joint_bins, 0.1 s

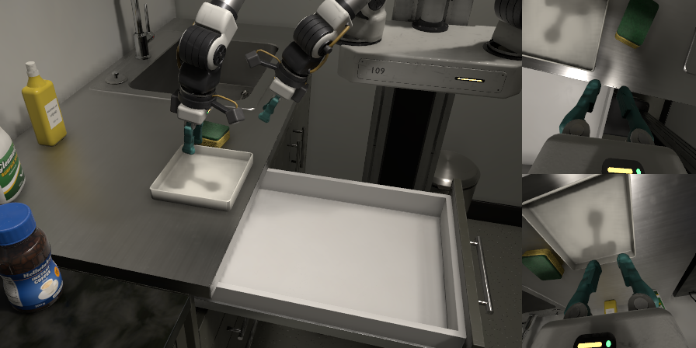R joints 38 45 14 84 -25 48 -102, 484 -442 918, 1 -18 -98, 100 0 1, 24. L joints -60 50 -4 79 33 32 123, 328 -330 920, 0 -46 -89, -100 0 0, 24. Torso joints 662. Camera 1207 -117 1400, -79 -21 -58, -25 97 0

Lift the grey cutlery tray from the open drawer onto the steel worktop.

128 127 128 129 128 128 128 85 128 127 128 129 128 128 128 85 128
